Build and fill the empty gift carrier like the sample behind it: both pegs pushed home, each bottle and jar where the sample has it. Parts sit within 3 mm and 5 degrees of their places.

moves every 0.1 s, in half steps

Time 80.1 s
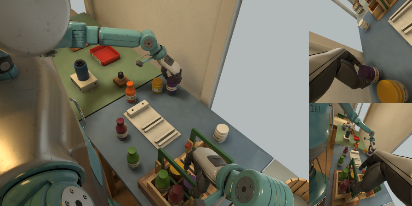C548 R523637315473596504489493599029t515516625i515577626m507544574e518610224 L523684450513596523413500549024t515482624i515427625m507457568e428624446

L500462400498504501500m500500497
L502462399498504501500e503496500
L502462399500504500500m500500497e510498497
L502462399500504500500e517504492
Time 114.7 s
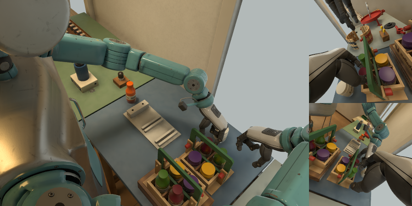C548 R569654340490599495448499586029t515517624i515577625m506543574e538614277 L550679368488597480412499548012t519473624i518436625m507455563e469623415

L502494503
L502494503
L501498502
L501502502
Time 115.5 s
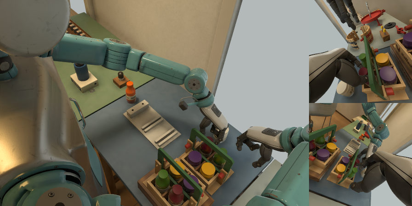C548 R569654340490599495448499586029t515517624i515577625m506543574e538614277 L551679369488597480412499548013t519474624i518436625m507455563e469623415

Lt500501500
Lt500501500i501498500
Lt500502500i501498500
Lt499505500i500495500m500500502
Lt497504500i498495500m500501505
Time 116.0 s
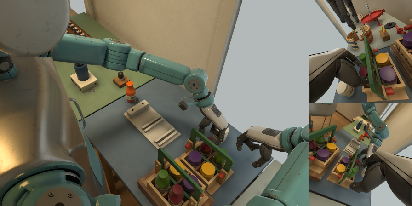C548 R569654340490599495448499586029t515517624i515577625m506543574e538614277 L551679369488597480412499548018t519477624i519432626m507455563e469623415

Lt497502500m500500506
Li498498500m500500506
Lm500500506
Li499499500m500501505
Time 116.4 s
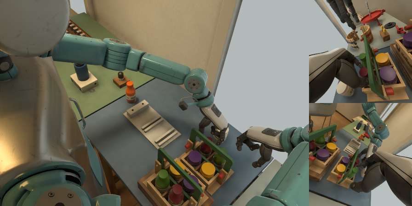C548 R569654340490599495448499586029t515517624i515577625m506543574e538614277 L551679369488597480412499548022t516479624i516428626m507455570e469623415

hold
hold
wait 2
L500498500
L501486502
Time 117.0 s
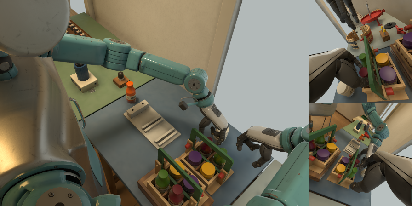C548 R569654340490599495448499586029t515517624i515577625m506543574e538614277 L551679369488597480412499548022t516479624i516428626m507456574e469623415

L506472508502498499500
L517460530508496497500
L527454550514494495500
L534454559517492492500
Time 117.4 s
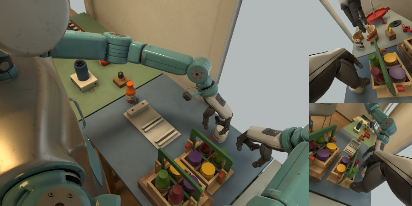C548 R569654340490599495448499586029t515517624i515577625m506543574e538614277 L555670376492599486411499545022t516479624i516428626m507456574e470618418

L532460556517492492500
L524470542514494495500
L515482526508496497500
L507492512503498498500
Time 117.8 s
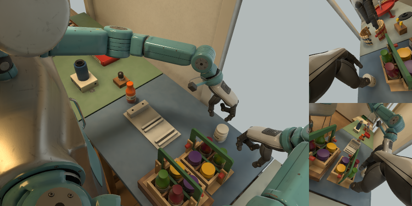C548 R569654340490599495448499586029t515517624i515577625m506543574e538614277 L560665385495600494409498541022t516479624i516428626m507456574e472613419

hold
hold
hold
R502494493
R507486482
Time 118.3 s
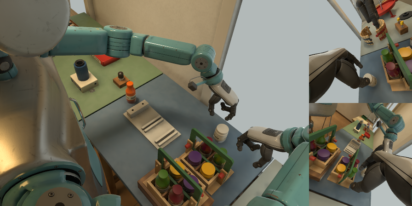C548 R570654339490599495448499586029t515517624i515577625m506543574e538614277 L560664385496600494409499541022t516479624i516428626m507456574e472613419

R512472469
R516462458
R520456453
R520458453
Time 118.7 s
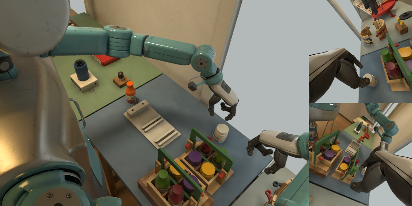C548 R573647331490599495448499586029t515517624i515577625m506543574e539610272 L560664385496600494409499541022t516479624i516428626m507456574e472613419

R515468464
R509480478
R503492490
hold
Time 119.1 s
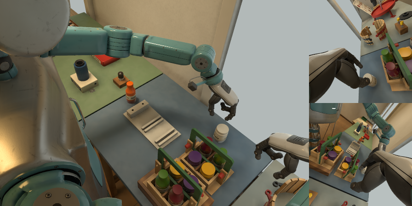C548 R575642326490599495448499586029t515517624i515577625m506543574e540608269 L560664385496600494409499541022t516479624i516428626m507456574e472613419

R500500500
hold
hold
hold
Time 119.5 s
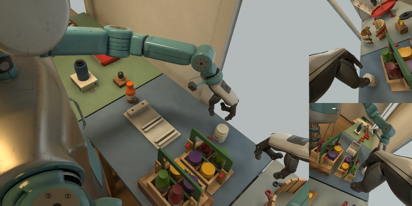C548 R575642326490599495448499586029t515517624i515577625m506543574e540608270 L560664385496600494409499541022t516479624i516428626m507456574e472613419

hold
hold
hold
hold
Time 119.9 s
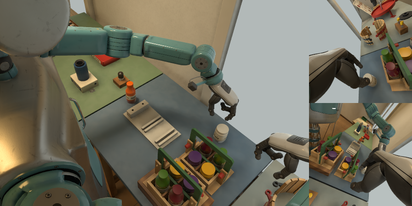C548 R575642326490599495448499586029t515517624i515577625m506543574e540608270 L560664385496600494409499541022t516479624i516428626m507456574e472613419

done
